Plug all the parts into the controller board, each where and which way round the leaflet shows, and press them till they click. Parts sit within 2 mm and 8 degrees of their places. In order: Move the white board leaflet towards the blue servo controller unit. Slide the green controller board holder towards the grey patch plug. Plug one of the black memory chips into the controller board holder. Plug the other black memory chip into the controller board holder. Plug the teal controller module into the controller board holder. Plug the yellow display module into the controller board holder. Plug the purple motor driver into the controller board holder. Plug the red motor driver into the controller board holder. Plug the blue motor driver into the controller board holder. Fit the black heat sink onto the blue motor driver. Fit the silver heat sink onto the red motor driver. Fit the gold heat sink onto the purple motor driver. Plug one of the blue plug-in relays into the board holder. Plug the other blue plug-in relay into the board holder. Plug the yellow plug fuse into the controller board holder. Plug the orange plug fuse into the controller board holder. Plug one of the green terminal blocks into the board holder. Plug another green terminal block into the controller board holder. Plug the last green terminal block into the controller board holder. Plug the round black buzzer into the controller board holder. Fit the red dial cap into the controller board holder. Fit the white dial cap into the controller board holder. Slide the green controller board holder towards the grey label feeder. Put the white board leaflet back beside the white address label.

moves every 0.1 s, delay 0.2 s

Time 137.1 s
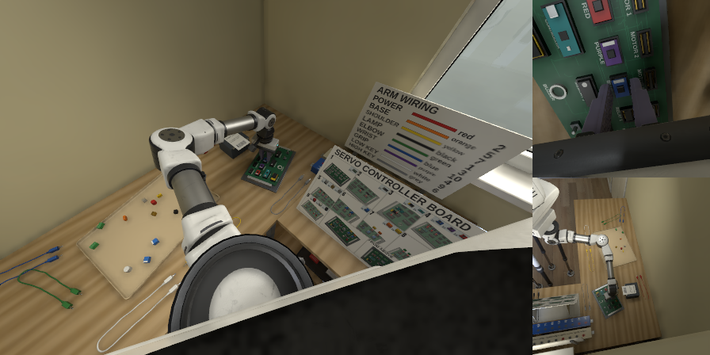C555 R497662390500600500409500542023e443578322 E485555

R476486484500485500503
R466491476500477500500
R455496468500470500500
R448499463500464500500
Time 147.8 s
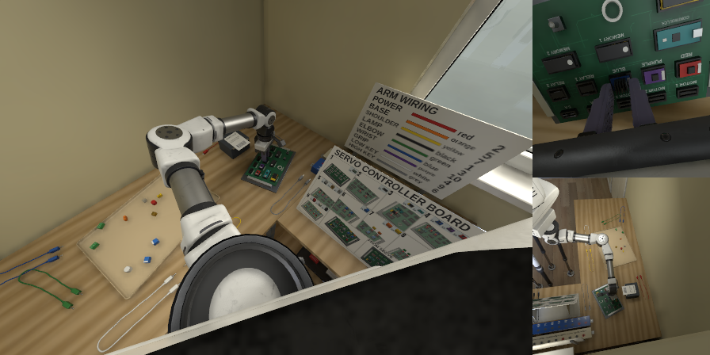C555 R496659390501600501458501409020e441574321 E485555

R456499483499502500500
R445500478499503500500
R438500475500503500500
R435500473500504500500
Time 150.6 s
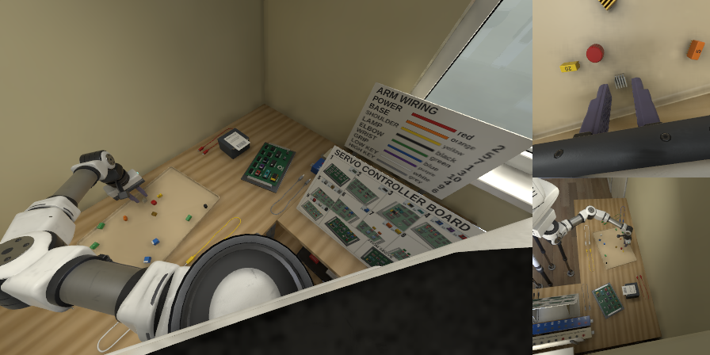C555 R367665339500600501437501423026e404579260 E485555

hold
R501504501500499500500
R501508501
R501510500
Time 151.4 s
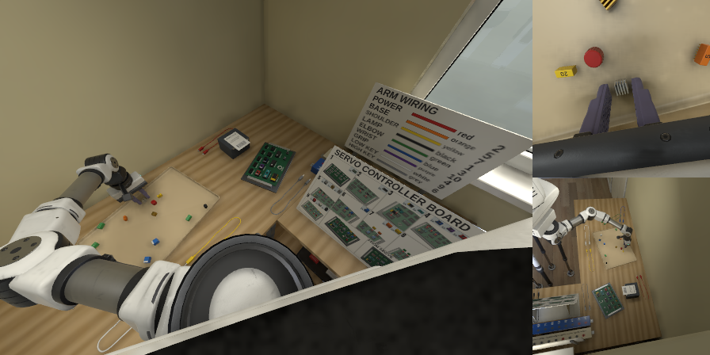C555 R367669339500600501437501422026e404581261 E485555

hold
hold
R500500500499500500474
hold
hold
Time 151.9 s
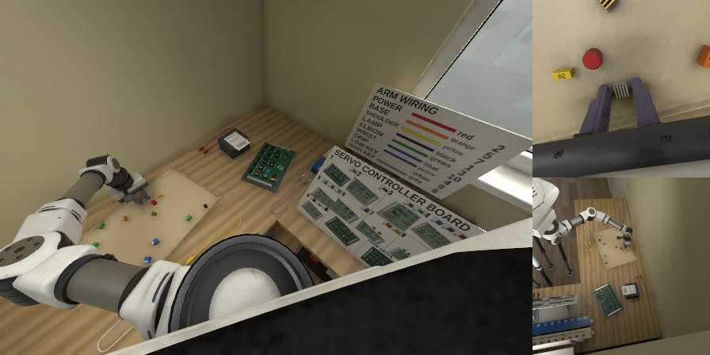C555 R367670339500600501437501422026e404582261 E485555

hold
hold
hold
R500498500
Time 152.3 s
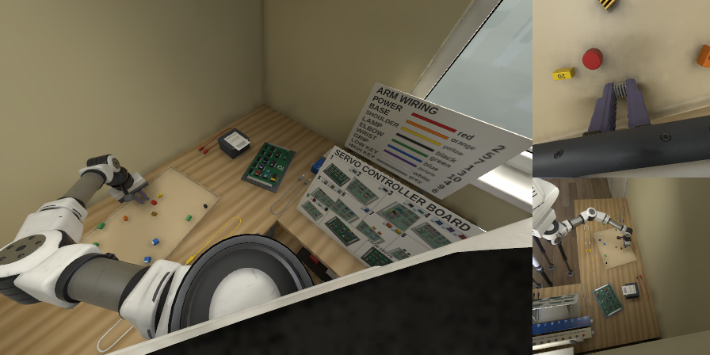C555 R367670339500600500437500422013e404582261 E485555

R500496500
R500492500
R500490500
R500489500
R500491500
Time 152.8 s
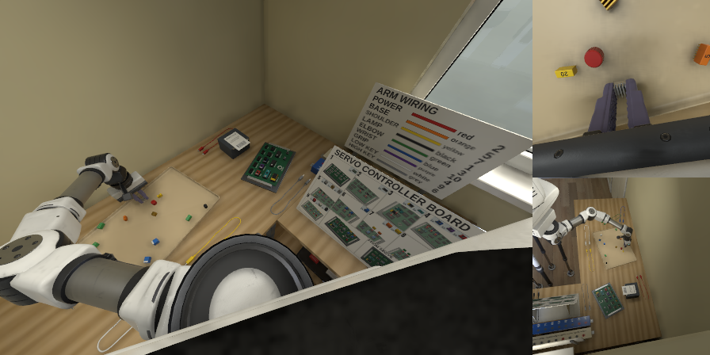C555 R367668339500600500437500422013e404581261 E485555

R500494500
hold
hold
R500500500
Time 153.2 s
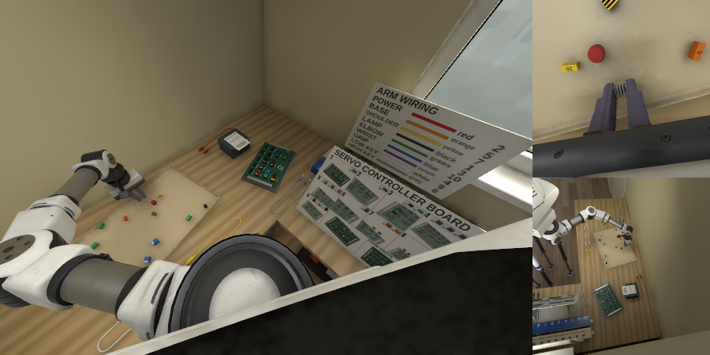C555 R367664339500600500437500422013e404578260 E485555

hold
R503497501
R507493502500499500500
R517488504
R528483507500498500500
R541482511500498500500
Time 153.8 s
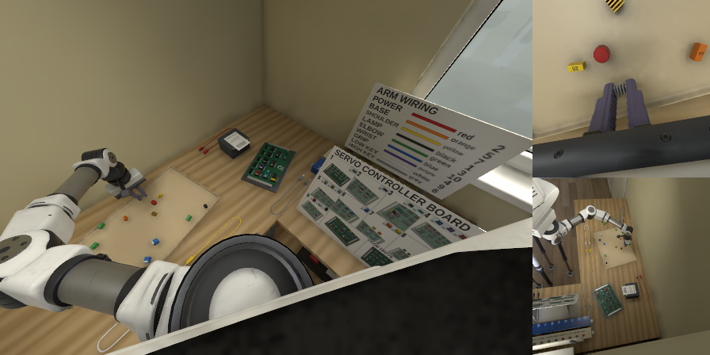C555 R369663339500600500438500422013e404577260 E485555

R552486515500497499500
R561492517500497499500
R566497518500496499500
R568500518500496500500
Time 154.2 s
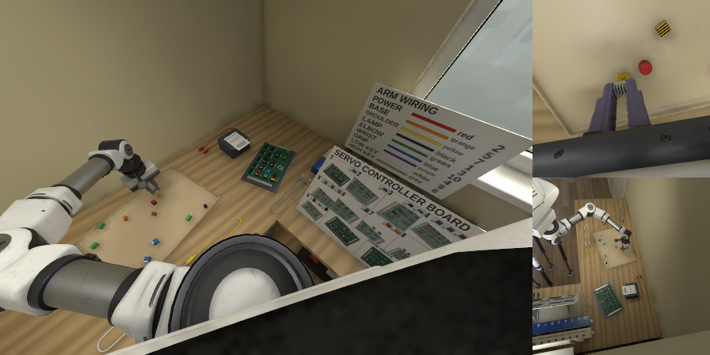C555 R387656344500600500441500420013e403571259 E485555

R568501518500496500500
R567500519500496499500
R567499518500496499500
R567499518500496500500
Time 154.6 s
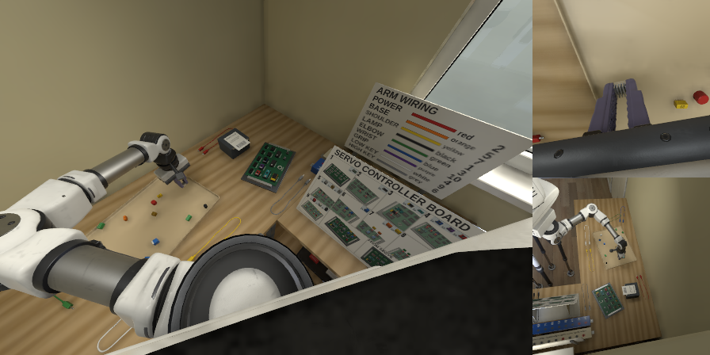C555 R418656352500600500446500416013e405568268 E485555

R567500518500497500500
R567500519500497499500
R567500519500496499500
R567500518500496500500
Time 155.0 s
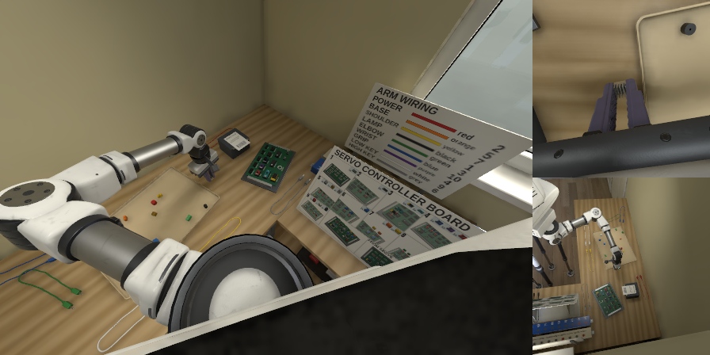C555 R445656360500600500450500413013e410567282 E485555

R567500518500496500500
R563500517501496500500
R556500516501497500500
R546500513500498500500
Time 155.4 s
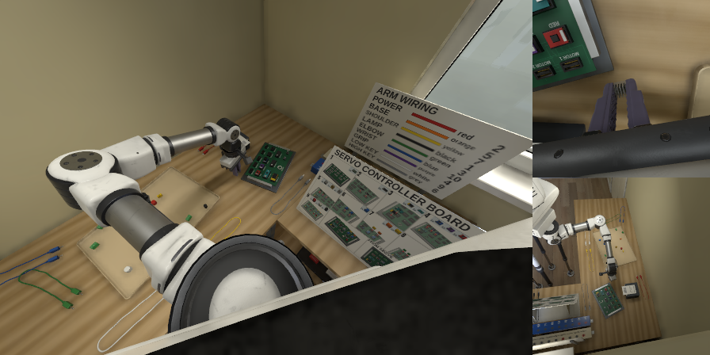C555 R469656366500600500455500411013e417568295 E485555

R535501510500498499500
R522503506
R511504503
R504505501
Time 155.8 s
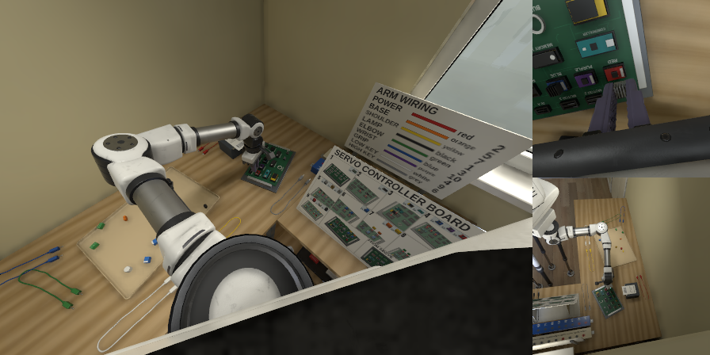C555 R487656371500600500458500409013e426570308 E485555

R501505500
R500504500
hold
hold
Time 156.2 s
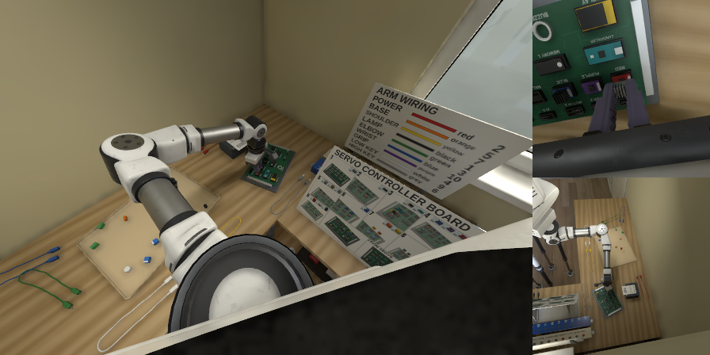C555 R489658372501600500458501409013e428571310 E485555

hold
R499502500
R499504499500500501500
R499505499
R500505500
R500505500
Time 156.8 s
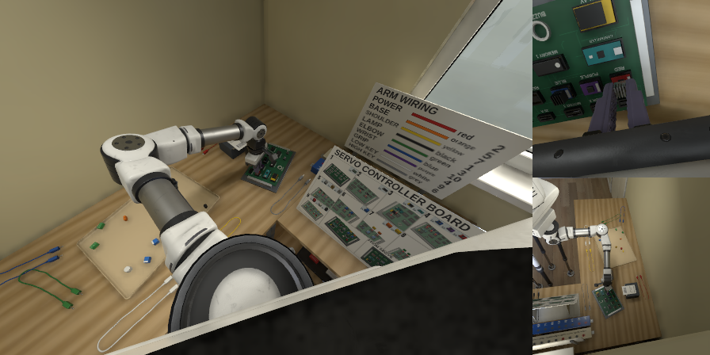C555 R488660371500600500458500409013e428572310 E485555

R500505500
R500504500
R500504500
R500504500
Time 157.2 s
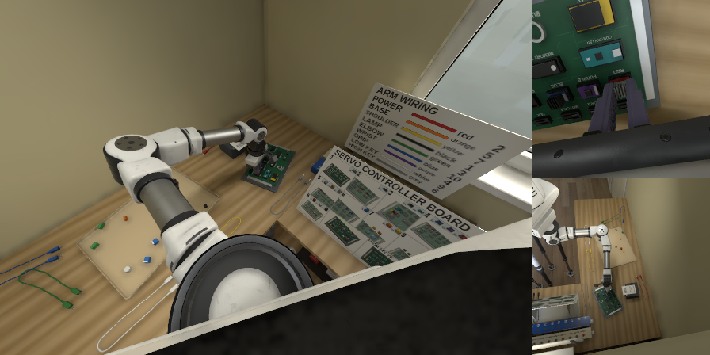C555 R488662371500600500458500409013e428573310 E485555

R500505500
hold
hold
R500502500
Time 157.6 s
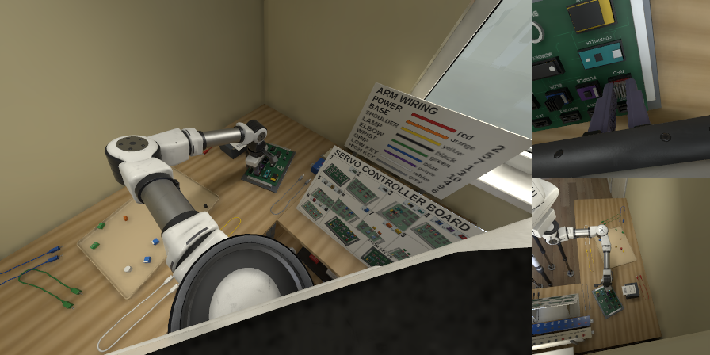C555 R488662372500600501458500409013e429573311 E485555

R500499500
hold
hold
R500499500500500500514
R500499500500500500507
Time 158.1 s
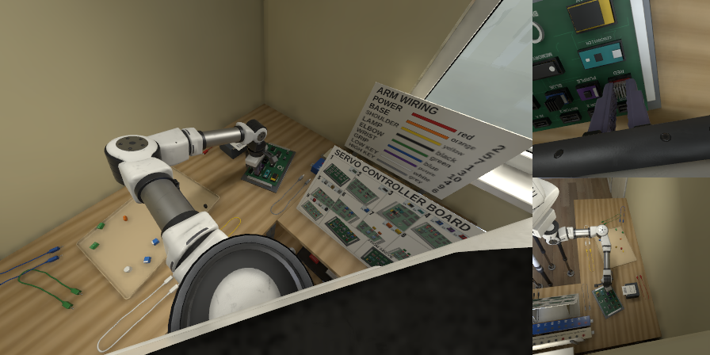C555 R488662371500600500458500409013e429573311 E485555

hold
hold
hold
hold
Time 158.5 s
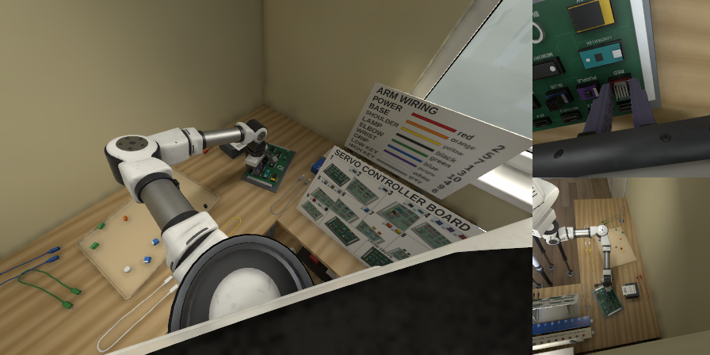C555 R488662372500600500458500409020e429573311 E485555

R500498500
R500494500
R496490498500499500500
R490488495
R478490490500499500506
R466494485500498500500
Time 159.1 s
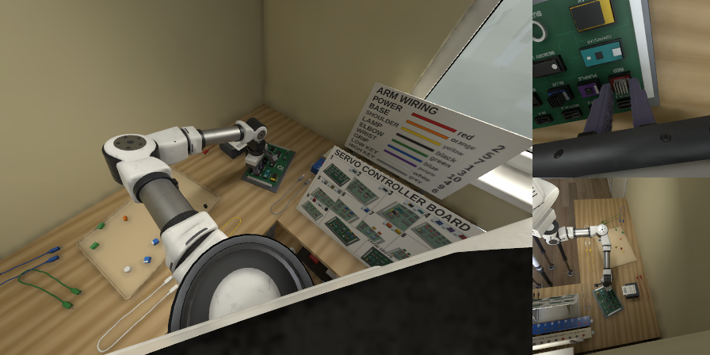C555 R487659371500600500459500409020e427571309 E485555

R453499479500497500500
R443500473500496500500
R436500470500496500500e469496447
R434500469500496500500
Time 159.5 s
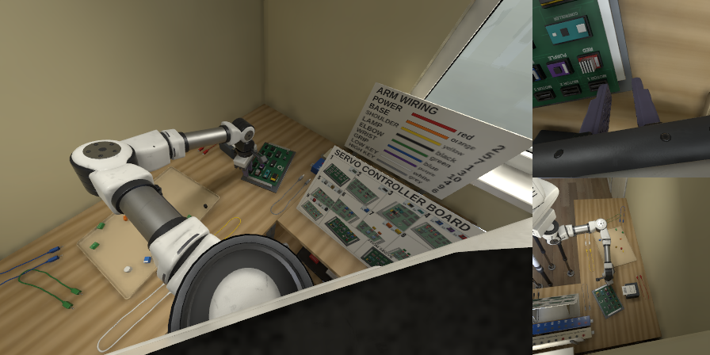C555 R472657364500600501461500408026e417567295 E485555

R434500469500495500500
R433500469500495500500
R433500469499496500500
R433501469499496500500
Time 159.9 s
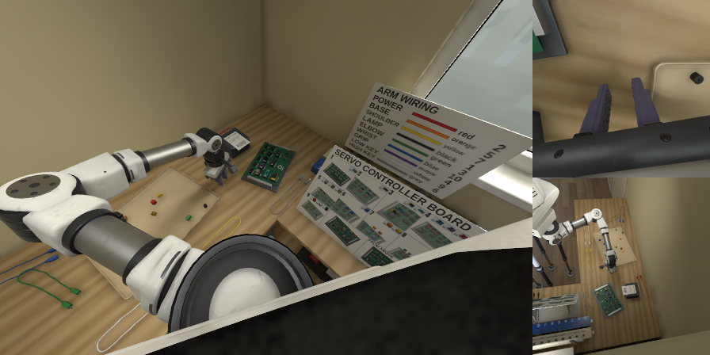C555 R448656353500600501466501406026e409565278 E485555

R433501470500495500500
R433500469500495500500
R433500470500496500500
R434500470500496500500
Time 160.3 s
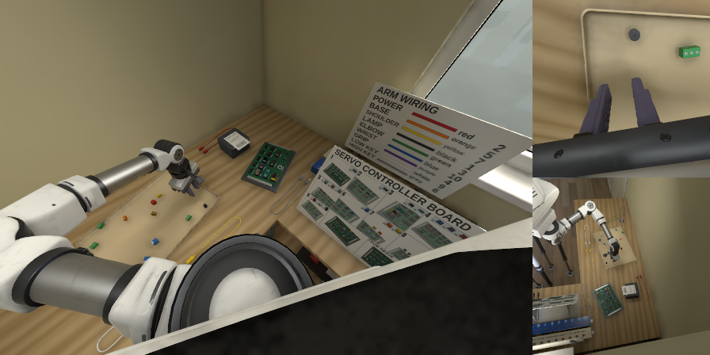C555 R421657341500600501472501404026e404564258 E485555

R441501473500496500500
R450501477500497501500
R463503483500498501500
R476508489499498500500
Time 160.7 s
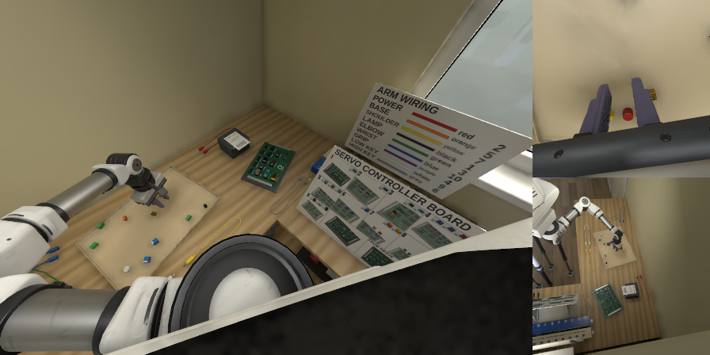C555 R392657327500600501479501402026e403565243 E485555

R487513494
R495516498
R499515500
R501513501
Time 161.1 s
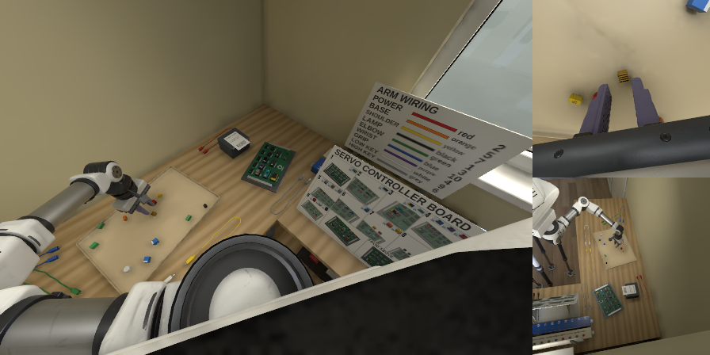C555 R383660323501600500481500402026e403568242 E485555

R500508500
R500504500
hold
hold
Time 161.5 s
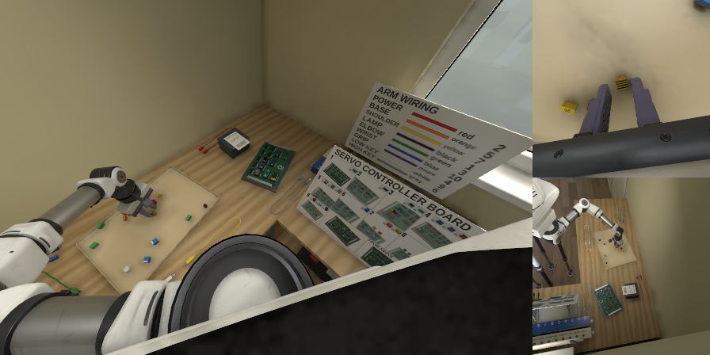C555 R383665323500600500481500402026e403570242 E485555

hold
R500505500501500501500
R500510500
R500511499
R500508500
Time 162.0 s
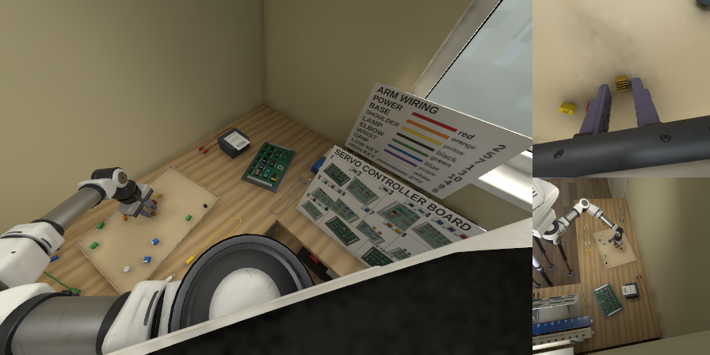C555 R383667323499600501481501402026e403571242 E485555

R500504500
hold
hold
R500500500500500500474
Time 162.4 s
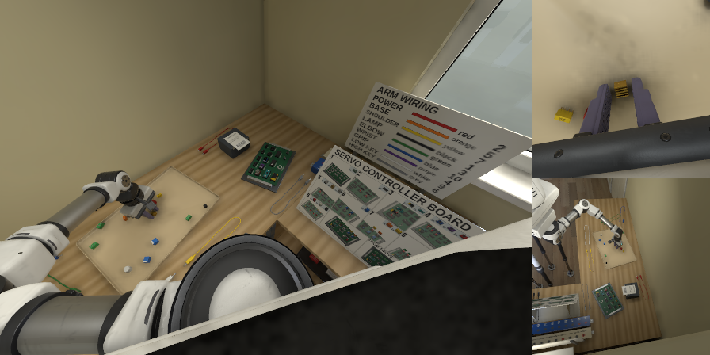C555 R383669323499600501481501402026e403572243 E485555

hold
hold
hold
hold
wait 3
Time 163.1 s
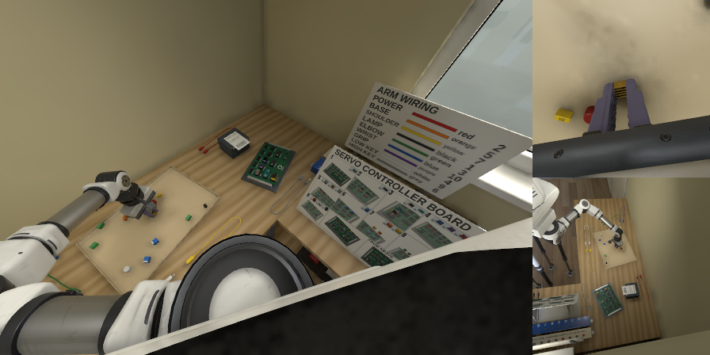C555 R383669323499600501481501402013e403572243 E485555

R500499500
R500496500
R500493500
R500490500
R500489500
R500490500
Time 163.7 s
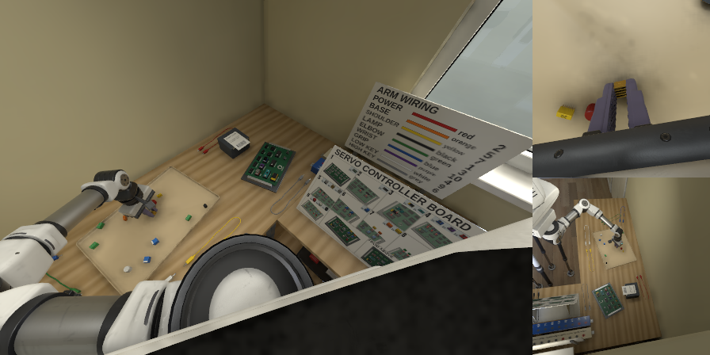C555 R383667323499600501481501402013e403571242 E485555

R500494500
hold
hold
hold
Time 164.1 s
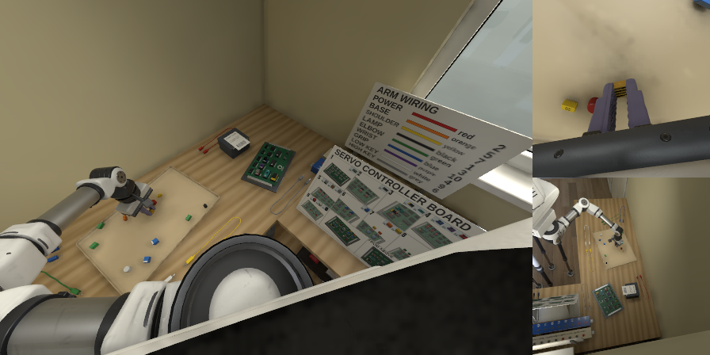C555 R383664323499600501481501402013e403569242 E485555

R504495502500499500500
R510490506500496500500
R521485511500493500500
R531483516500489500500
R543484523500485500500e501489515
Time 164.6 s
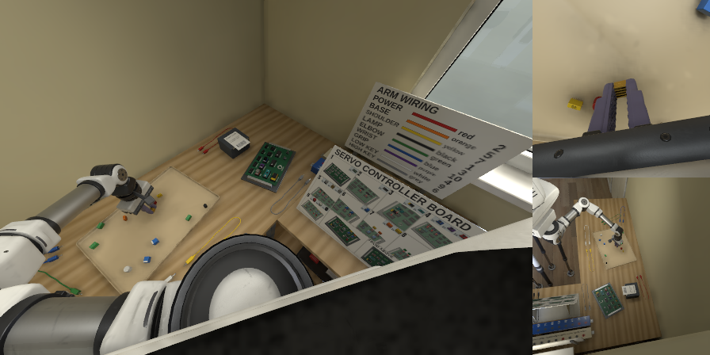C555 R385661325499600501484501401013e403568242 E485555

R551488528500482500500e501492524
R558495530499480499500e501496531
R560498532500479499500
R561500532500479499500
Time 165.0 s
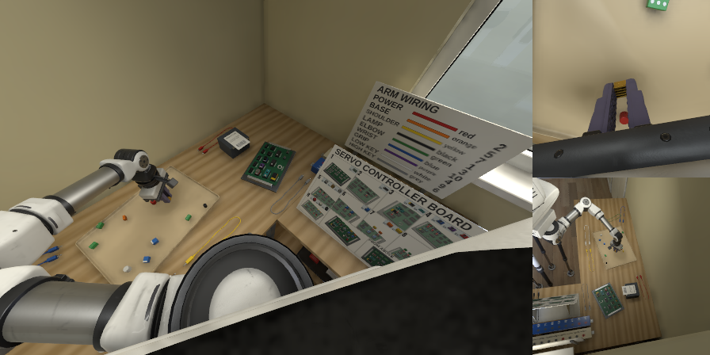C555 R407655336499600500510501400013e404563252 E485555

R561500532500479500500
R561500532500479500500
R561500533500478500500
R561500533500478500500
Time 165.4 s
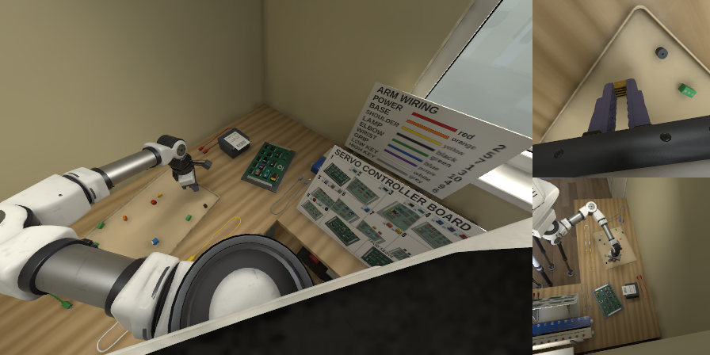C555 R432655349499600500538500408013e406563269 E485555

R561500533500478500500
R561500532501479500500
R561500532501479499500
R561500532501479499500
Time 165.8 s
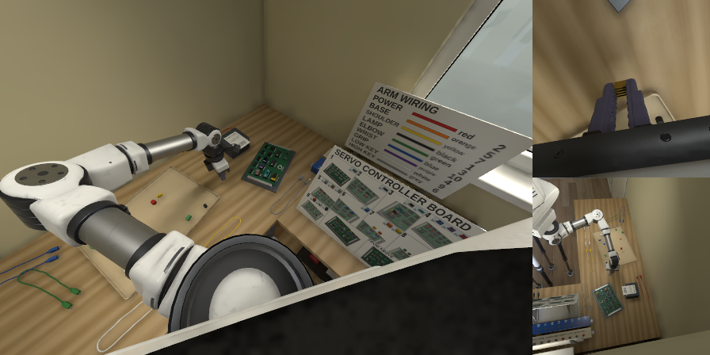C555 R457655362499600500564500423013e414564290 E485555

R559500532500479500500
R554500530500481500500
R547500526501483500500
R536500519501487500500
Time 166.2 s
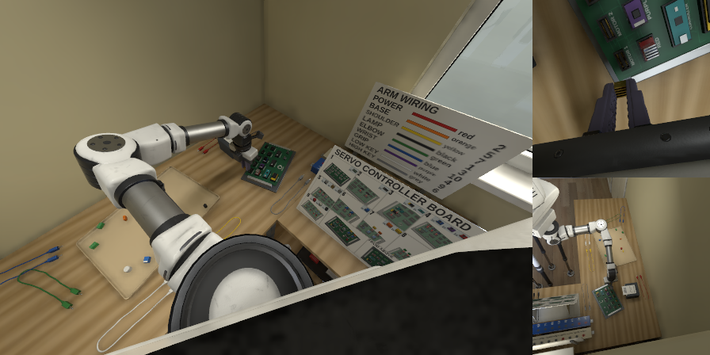C555 R481655375500600500583500445013e427567309 E485555

R526501513501491500500
R514503508500495499500
R506505504
R501505501500499500500
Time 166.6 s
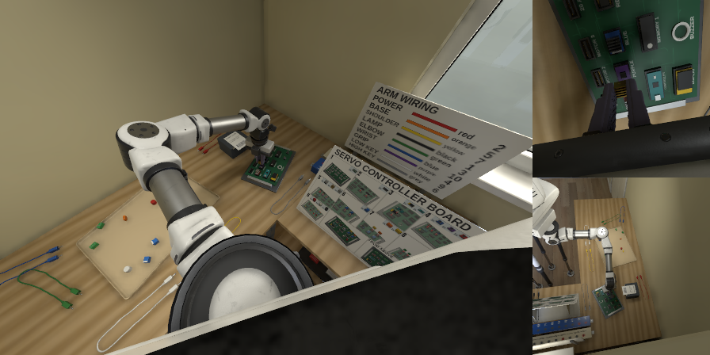C555 R493656381500600500590500457013e435569317 E485555

R500505500
hold
hold
hold
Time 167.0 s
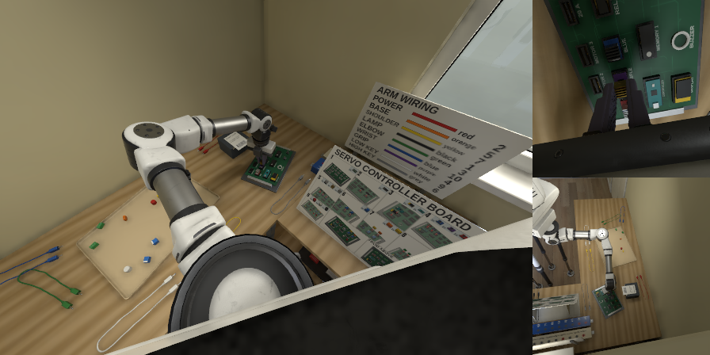C555 R493658381500600500591500458013e436570317 E485555

R500502499
R500504498
R500506499
R500505500
R500505500
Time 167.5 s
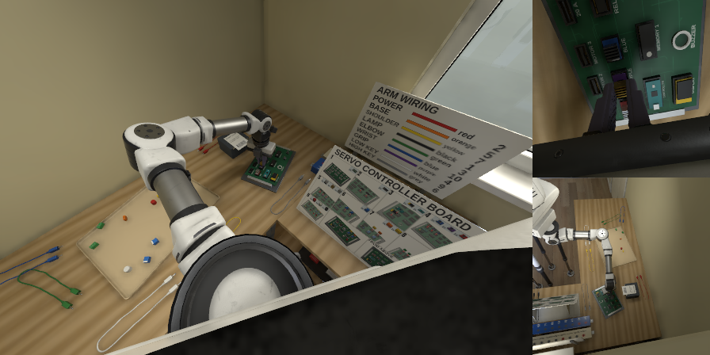C555 R493659381500600500591500458013e436570317 E485555

R500504500
R500504500
R500504500
R500505500
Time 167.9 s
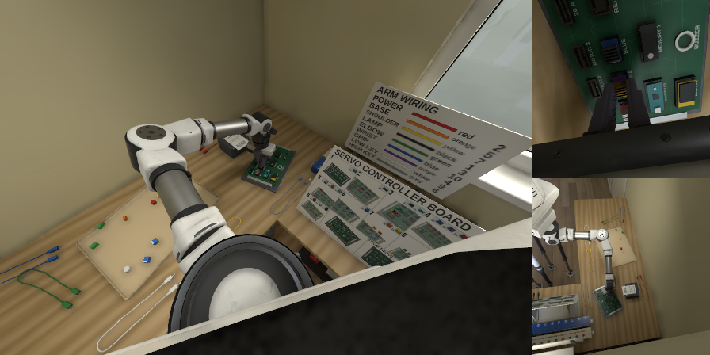C555 R493661381500600500591500458013e436571317 E485555

R500506500
hold
hold
R500502500
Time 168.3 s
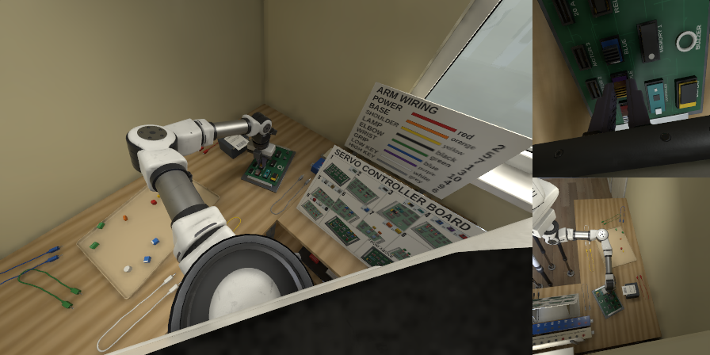C555 R493661381500600500591500458013e436572318 E485555

R500499500
hold
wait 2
R500499500501500500514
R500499500501500500506
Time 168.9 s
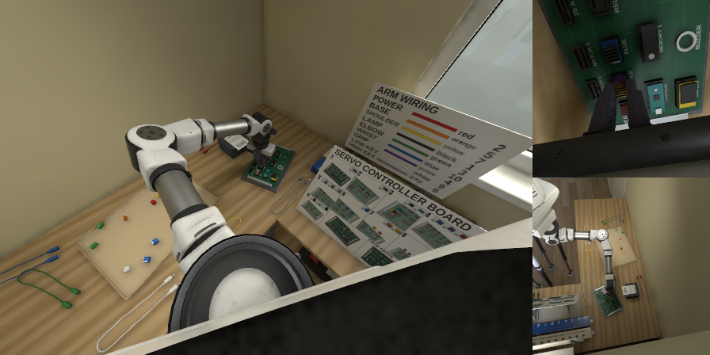C555 R493661381500600500591500458013e436571317 E485555

hold
hold
hold
hold
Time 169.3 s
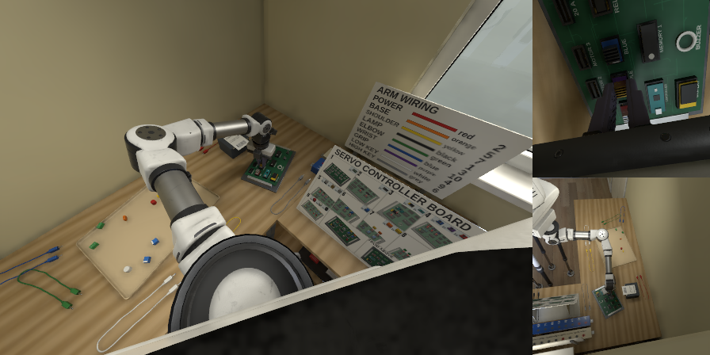C555 R493661381500600501591500458019e436571317 E485555

R500499500
R500496500
R500492499
R495490495499501500500
R489490490499502500508
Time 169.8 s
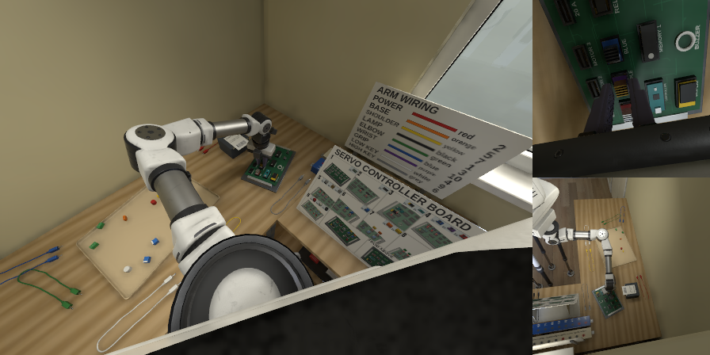C555 R493660381500600501591500458019e436570317 E485555

R478493481500502500500
R469497472500503500500
R458500463500504500500
R451500457500505500500
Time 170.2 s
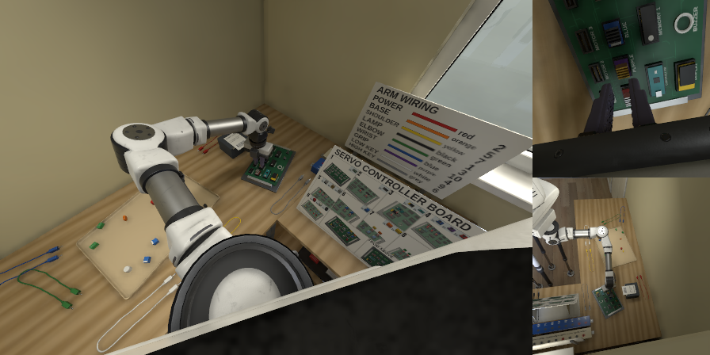C555 R487656375500600501590500456026e428567310 E485555

R446500452500506500500
R445500451499506500500e465492439
R445500451499506500500
R445500452499505500500
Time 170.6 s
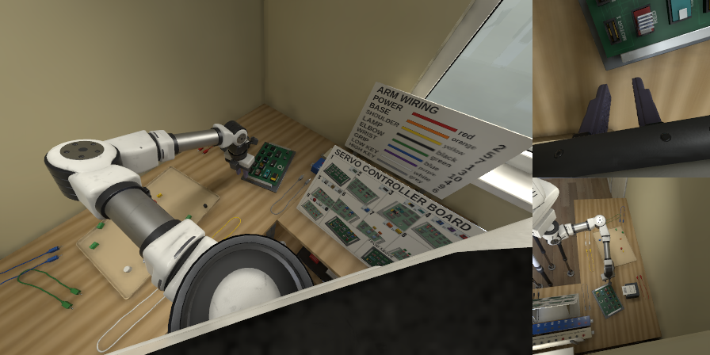C555 R469656360500600501587501450027e417563294 E485555

R445500452499505500500
R446500452500506500500
R446500451500506500500
R445500451500506500500
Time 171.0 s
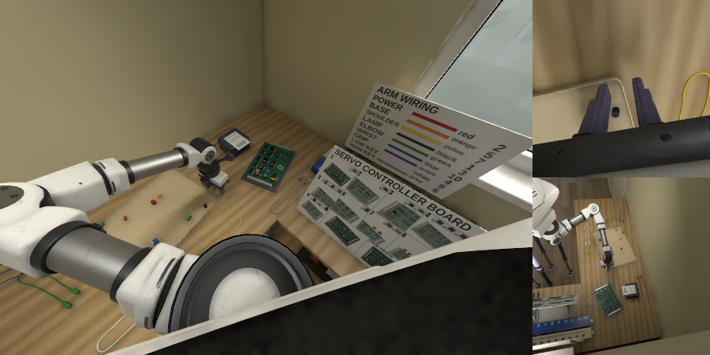C555 R444656338500600501582500443027e405558262 E485555

R444500452499505500500
R445501452499505500500
R446501453499506500500
R447500454500506500500
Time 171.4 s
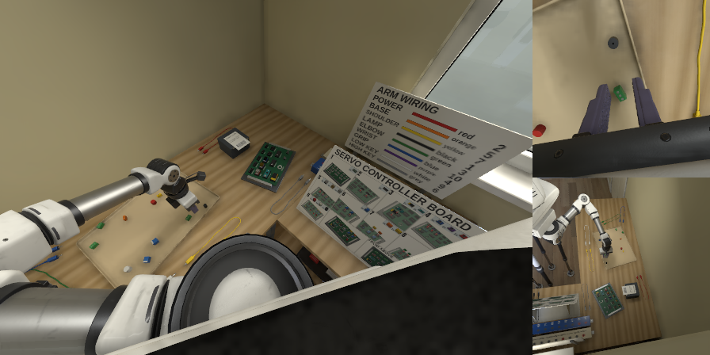C555 R424656321500600501577501437027e405555242 E485555

R454500459500505501500
R462501466500504501500
R473504477
R482508485500502500500
